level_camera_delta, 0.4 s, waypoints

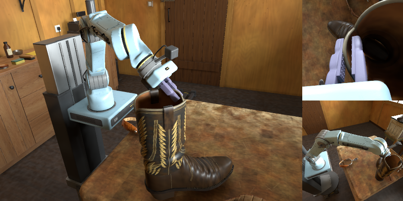R 51 264 527, 63 68 -38, -50 -1 -86, 10. Base. Camera 605, -2 46 89, 100 5 0

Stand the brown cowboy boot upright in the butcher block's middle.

R583497629498500499490 B500500500
